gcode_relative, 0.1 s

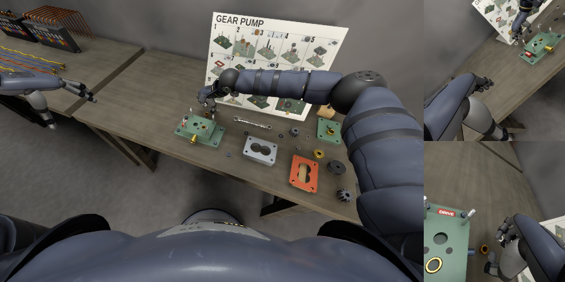R 596 35 911, 0 0 -100, 73 68 0, 13, tips 17 27 106, 17 67 108, 6 43 74, -10 40 66, -21 39 59. L 401 398 1094, 0 0 -100, -87 50 0, 96, tips 15 12 123, 21 -106 124, 4 -106 125, -13 -107 122, -28 -104 102. Base. Head 1 58. Camera 119 1 1405, 52 1 -85, 2 -100 0

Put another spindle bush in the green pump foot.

T1 G91 G1 X0.8 Y0.1 Z-8.7 A0.0 B0.1 C-0.7 S13.5
